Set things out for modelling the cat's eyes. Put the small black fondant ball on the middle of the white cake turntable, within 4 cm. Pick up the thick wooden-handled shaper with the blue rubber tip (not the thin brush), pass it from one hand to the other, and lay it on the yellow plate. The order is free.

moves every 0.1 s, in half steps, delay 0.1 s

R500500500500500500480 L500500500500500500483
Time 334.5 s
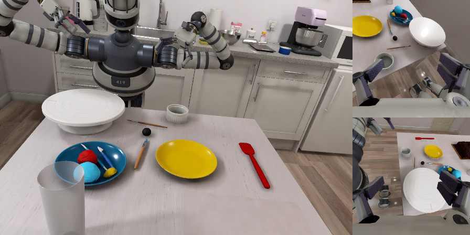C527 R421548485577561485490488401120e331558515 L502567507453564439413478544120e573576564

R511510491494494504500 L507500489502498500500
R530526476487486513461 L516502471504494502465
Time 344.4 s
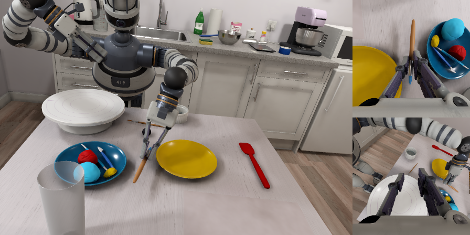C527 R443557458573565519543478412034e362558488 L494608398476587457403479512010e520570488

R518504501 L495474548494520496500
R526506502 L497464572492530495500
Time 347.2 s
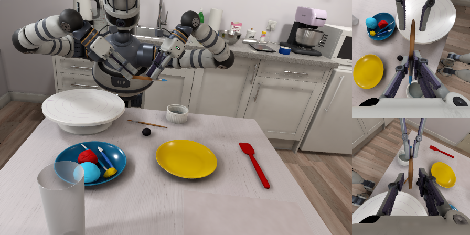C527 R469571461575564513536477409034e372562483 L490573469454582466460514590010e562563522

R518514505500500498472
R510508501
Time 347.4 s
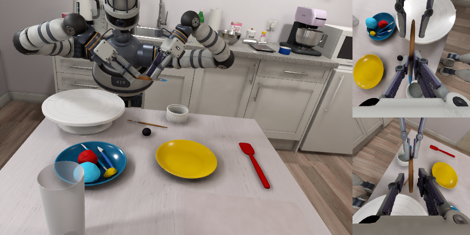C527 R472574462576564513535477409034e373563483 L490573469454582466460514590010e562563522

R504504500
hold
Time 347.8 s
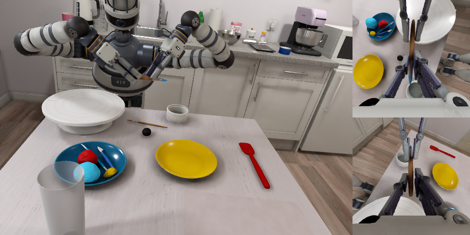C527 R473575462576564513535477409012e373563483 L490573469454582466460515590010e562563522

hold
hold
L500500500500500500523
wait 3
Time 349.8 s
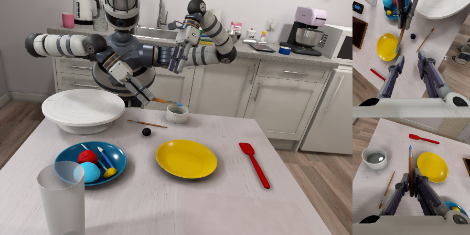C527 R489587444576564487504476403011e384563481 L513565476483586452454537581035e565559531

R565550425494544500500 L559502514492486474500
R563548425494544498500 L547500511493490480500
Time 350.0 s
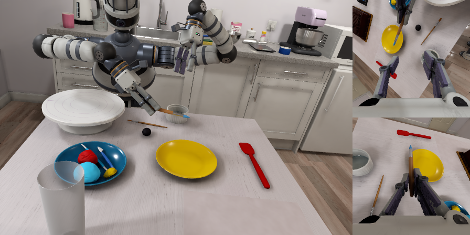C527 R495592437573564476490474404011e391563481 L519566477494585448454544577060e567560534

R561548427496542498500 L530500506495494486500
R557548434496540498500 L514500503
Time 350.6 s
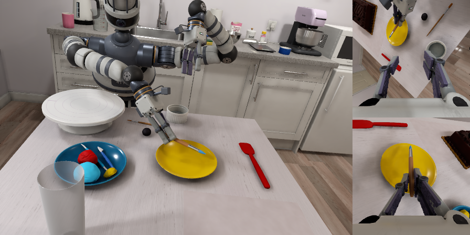C527 R510607419561563452461472412011e418569485 L525565478502584445455550574060e568560537

R502504496
hold
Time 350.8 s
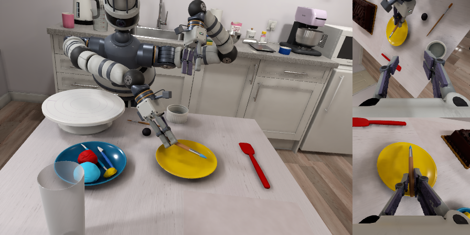C527 R511608418561563452460472413011e421571486 L525566478502584445455550574060e568560537

hold
R501512492
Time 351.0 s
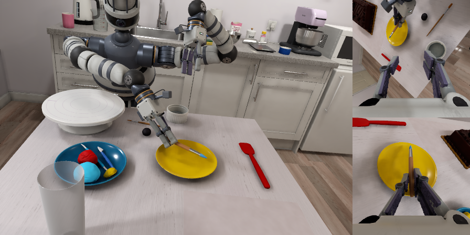C527 R511608418561563451460472413011e421571486 L525565478502584445455550574060e568560537

R503520486498502500500
R505524488
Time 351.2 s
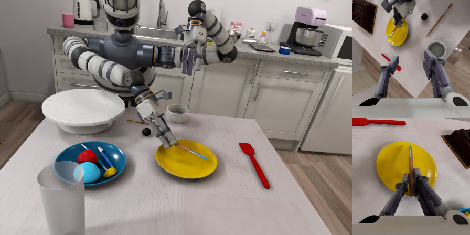C527 R511609418561563452460472413011e421572486 L524565478502584445455550574060e568560537

R503516492
R502514496
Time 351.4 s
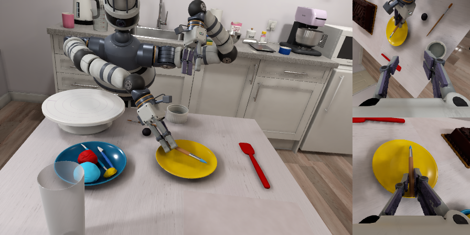C527 R511611416560562451459471413011e423574487 L525566478502584445455550574060e568560537

R500512498500500500519
R500508500
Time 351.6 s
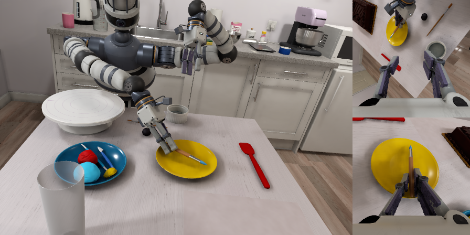C527 R511613416560562451459471413011e424575487 L524566478502584445455550574060e568560537

hold
hold
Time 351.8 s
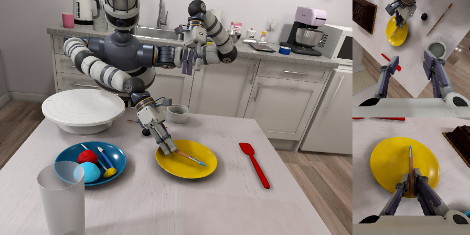C527 R512613416560562451459471413016e424576487 L524566478502584445455550574060e568560537

hold
hold
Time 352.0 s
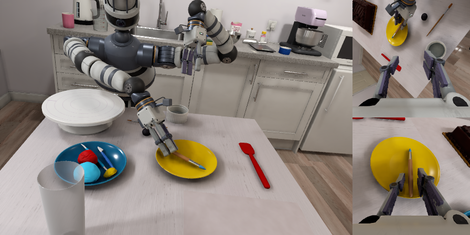C527 R512613416560562451459471413030e424576487 L524566478502584445455550574060e568560537

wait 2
R487480517504500500507
R471460536508500503514
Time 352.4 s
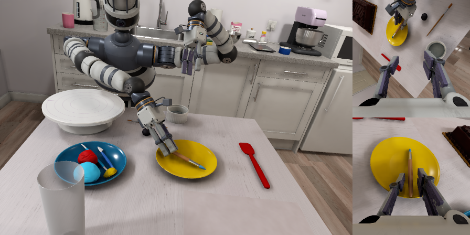C527 R511613416560563451459471413030e424576487 L525566478502584445455550574060e568560537

R450456560519502509500
R437468575529502514516
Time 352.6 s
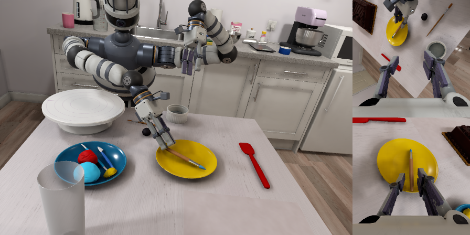C527 R508608421559565452459473413030e418571485 L524566478502584445455550574060e568561537

R430474581533504516500
R430474583535502518500
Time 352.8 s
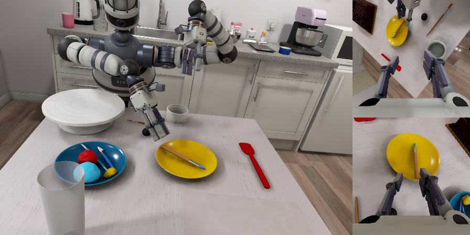C527 R501606428556572458459480411047e411564483 L525566478502584445455549574060e568561537

R435476579533502518500
R443484570531502516500
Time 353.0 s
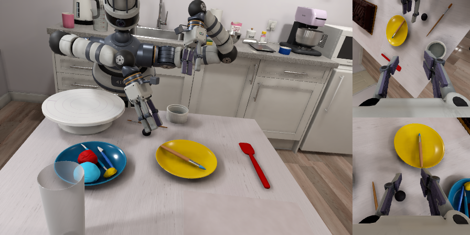C527 R494603436551579466458488410046e404559483 L524566478502584445455549574060e568561537

R461504549523502512500
R482524527515500507500
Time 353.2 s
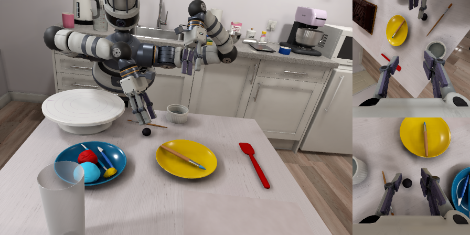C527 R489601443547584473458495410046e400556483 L524566478502584445455549574060e568561537

R495524512
R498512504504500502500
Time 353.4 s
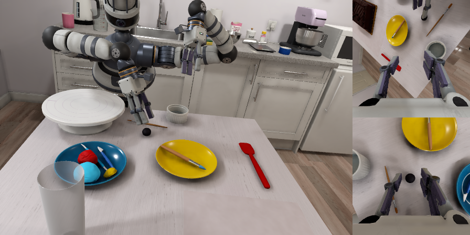C527 R488604445546586476458497409046e399556483 L525566478502584445455549574060e568560537

hold
hold
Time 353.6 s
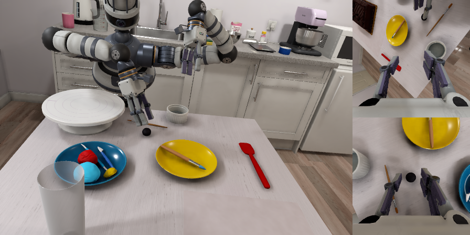C527 R487605445545586477458498409046e398557483 L524566478502584445455550574060e568560537

hold
R502522500
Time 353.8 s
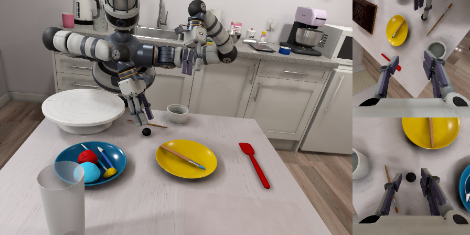C527 R487605445545586477458498409046e399557483 L525566478502584445455550574060e568560537

R506542498
R508546495
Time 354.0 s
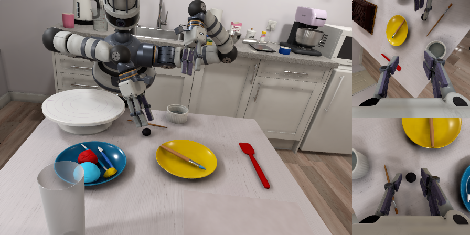C527 R488608445545586477458498409046e399557483 L524565479502584445455550574060e568560537

R508534495
R504526498
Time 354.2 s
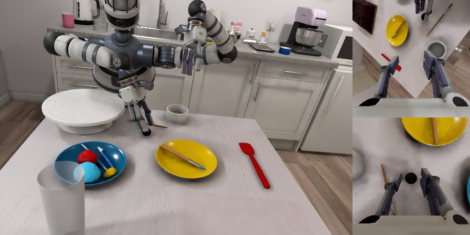C527 R489612444545586477458498409046e400560482 L525566478502584445455550574060e568560537

R504520498
hold
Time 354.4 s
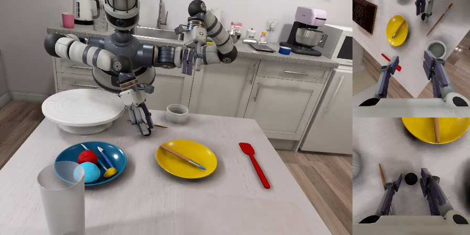C527 R489614444545586477458498409046e400561482 L524565478502584445455550574060e568560537

R500504500
hold
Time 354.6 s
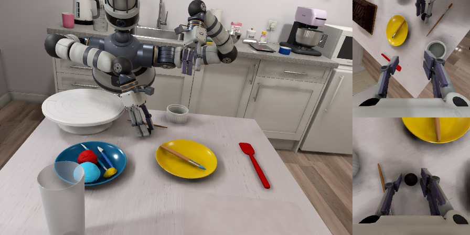C527 R489615444545586477458498409046e400562482 L525566478502584445455550574060e568560537

R500500500500500500481
hold
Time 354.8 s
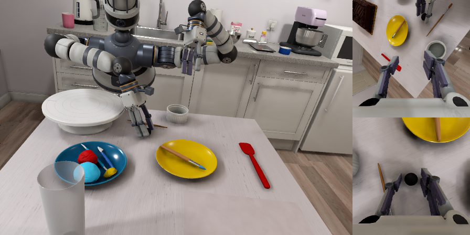C527 R489615444545586477458498409046e400562482 L524565478502584445455550574060e568560537

hold
hold
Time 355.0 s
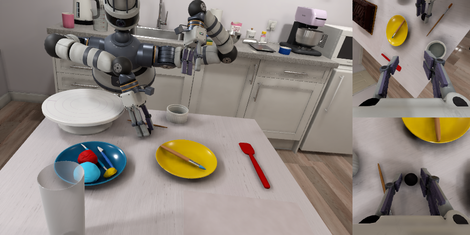C527 R489615444545586477458498409037e400562482 L525566478502584445455550574060e568560537

hold
hold
R498492500
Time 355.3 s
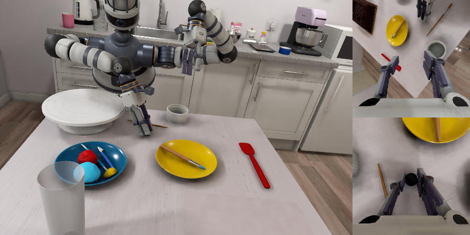C527 R489615444545586477458498409028e400562482 L524566478502584445455550574060e568560537

R496476502
R494460502
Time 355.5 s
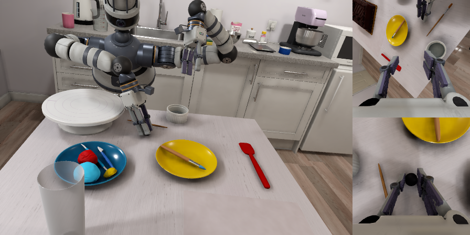C527 R489614444545586477458498409028e400562482 L525566478502584445455550574060e568560537

R492450505
R494456502
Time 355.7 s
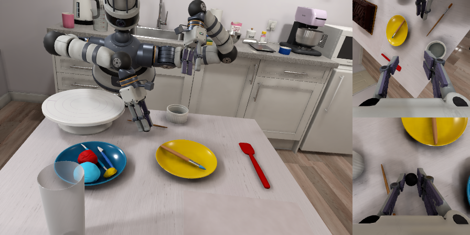C527 R488610444545586477458498409028e400560482 L524566478502584445455550574060e568560537

R498474502
hold
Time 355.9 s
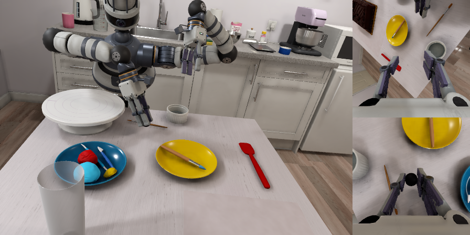C527 R488605445545586477458498409028e399557483 L524565478502584445455550574060e568560537

hold
hold
R482474505498504502500
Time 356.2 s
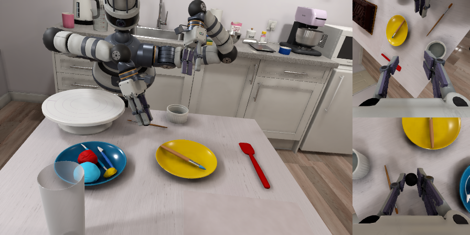C527 R488605445545586477458498409028e399557483 L525566478502584445455550574060e568560537

R463448511494508504500
R439432516492510507500
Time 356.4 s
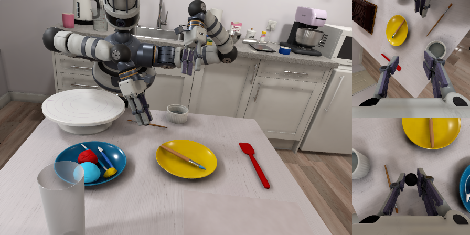C527 R487604445544587477457498410028e398556483 L525566478502584445455549574060e568560537

R423436522493512511500e442440526
R407450523493512511500e428446529
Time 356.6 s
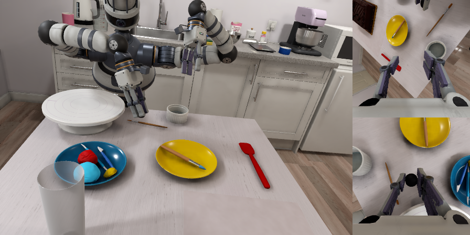C527 R481597447542587472454494411028e393551485 L525566478502584445455550574060e568560537

R397468523493512511500
R389482524493512511500
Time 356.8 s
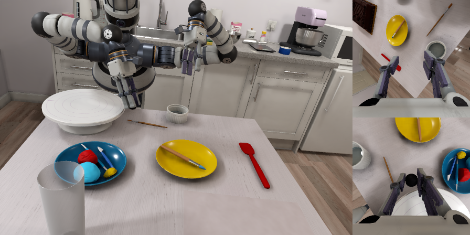C527 R473592449538587468450490414028e386545488 L525566478502584445455549574060e568561537

R389490522495512510500
R389494522495512510500
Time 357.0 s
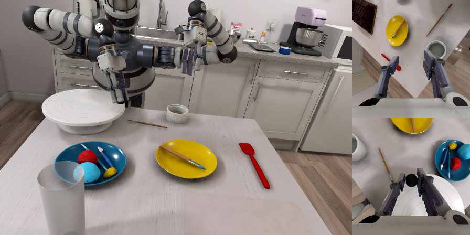C527 R462590451534587464447486416028e377542491 L524566478502584445455549574060e568561537

R391496522495512510500
R401500519495512510500e428510527
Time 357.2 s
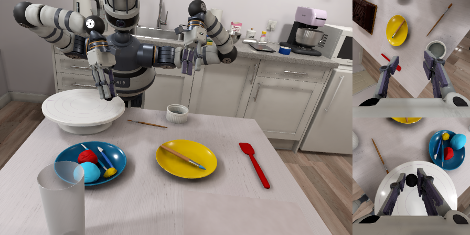C527 R451589454530587460444482419028e369540494 L525566478502584445455549574060e568561537

R417506514497510508500e439520518
R444522502498506506500e460524507
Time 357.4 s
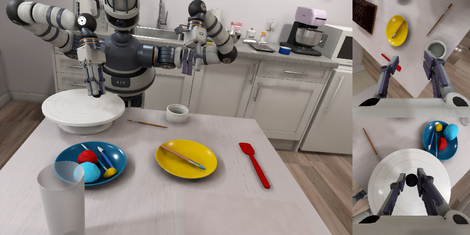C527 R441588456526587457442478422028e361541498 L524566478502584445455549574060e568561537

R470536494
R488536495
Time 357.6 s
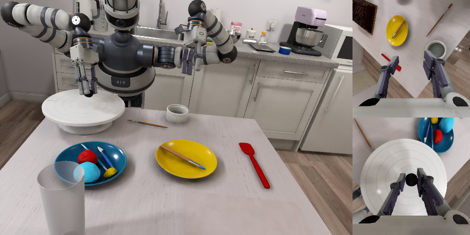C527 R435590456523586455440477423028e356543499 L524565478502584445455550574060e568561537

R496524496
R500512500
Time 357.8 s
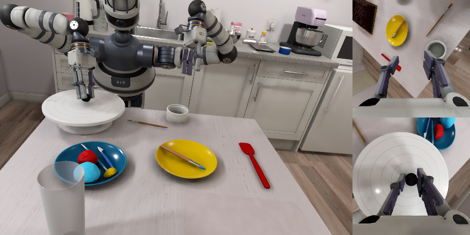C527 R433594455523587456440476423028e355545498 L525566478502584445455549574060e568561537

R500508500500500502518
hold
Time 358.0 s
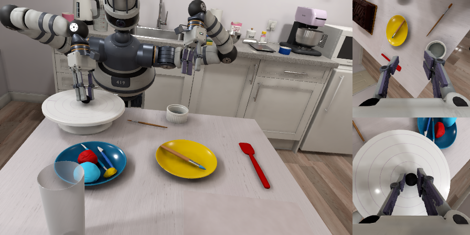C527 R433595455522587456440476423028e355545498 L524565478502584445455550574060e568561537

R500502500
hold
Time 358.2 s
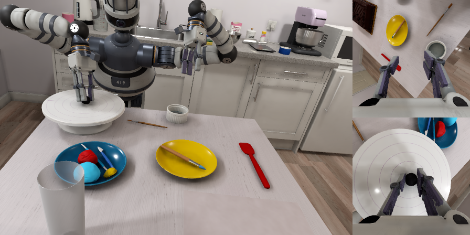C527 R433596455522587456441476423028e355545498 L525566478502584445455550574060e568561537

hold
hold
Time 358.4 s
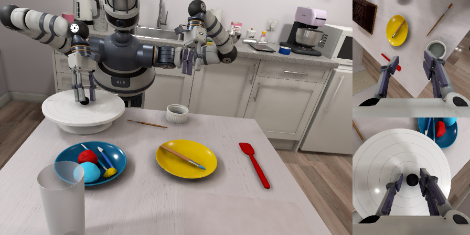C527 R433596455522587456441476423046e355545498 L524566478502584445455550574060e568561537

hold
hold
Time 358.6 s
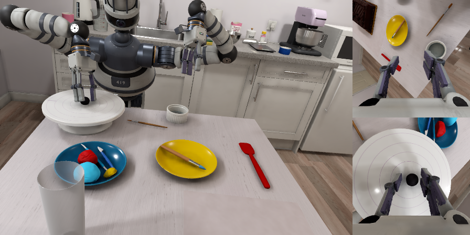C527 R433596455522587456441476423046e355545498 L524566478502584445455550574060e568561537

R499472510
R498444522500500500505
